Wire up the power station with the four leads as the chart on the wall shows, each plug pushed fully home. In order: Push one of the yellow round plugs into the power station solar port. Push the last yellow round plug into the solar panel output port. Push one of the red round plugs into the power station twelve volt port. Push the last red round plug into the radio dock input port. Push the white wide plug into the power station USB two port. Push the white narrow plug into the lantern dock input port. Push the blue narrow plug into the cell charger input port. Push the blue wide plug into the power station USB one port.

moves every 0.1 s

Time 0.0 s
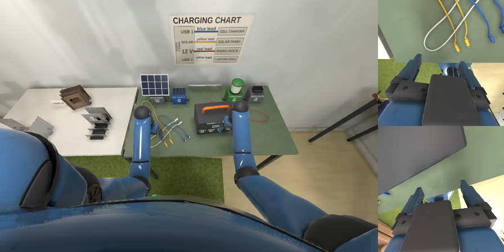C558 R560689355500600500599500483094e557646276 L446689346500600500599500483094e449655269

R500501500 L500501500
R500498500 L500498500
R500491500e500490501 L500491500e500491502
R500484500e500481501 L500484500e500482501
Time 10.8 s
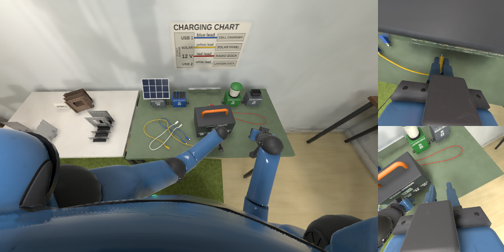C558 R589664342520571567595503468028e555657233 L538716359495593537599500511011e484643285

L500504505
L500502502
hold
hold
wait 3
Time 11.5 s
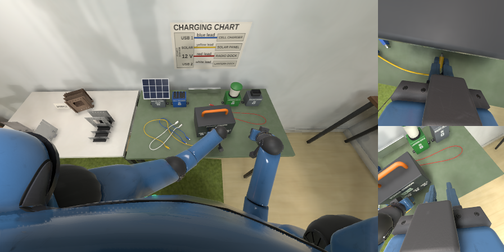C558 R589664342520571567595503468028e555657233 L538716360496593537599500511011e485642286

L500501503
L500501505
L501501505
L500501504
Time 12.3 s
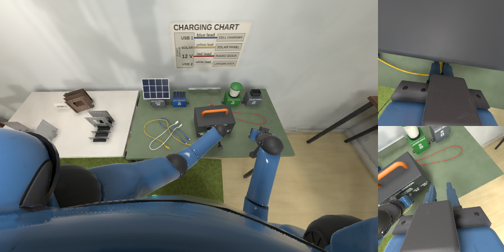C558 R589664342520571567595503468028e555657233 L538716363496593537599500511011e486641288

L500502506
L500502506
L500502506
L500502507
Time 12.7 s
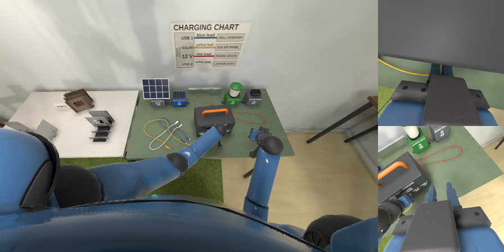C558 R589664343520571567595503468028e555657234 L538716364495593536599500511011e486640289

hold
L500502507
L500502508
hold
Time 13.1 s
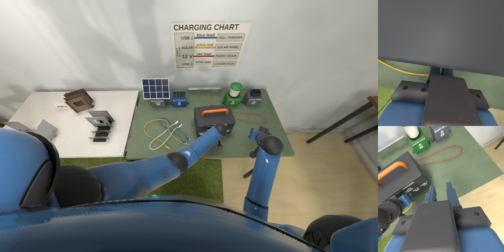C558 R589664343520571567595503468028e555657234 L538716365495593536599500511011e487640290

hold
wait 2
L500502505
L500502506
L500502507
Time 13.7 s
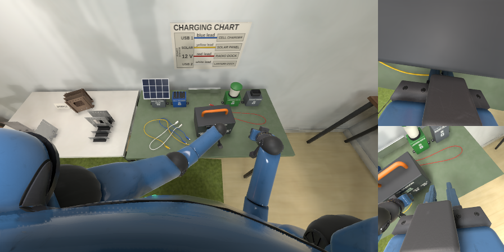C558 R589664343520571567595503468028e555657234 L538716365495593536599500511011e487639290

L500502508
hold
hold
hold
hold
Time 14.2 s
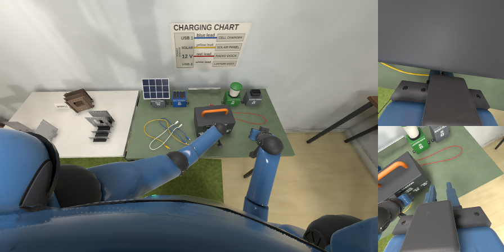C558 R589664343520571568595503468028e555657234 L538716365495593536599501511011e487639291

L500502502501500500500
L500502501502499500517
hold
hold
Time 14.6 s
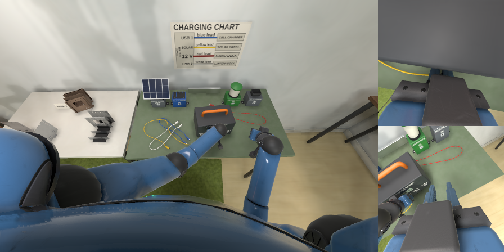C558 R589664342520571567595503468028e555657233 L538716364495593537599500512011e486640288

hold
hold
hold
hold
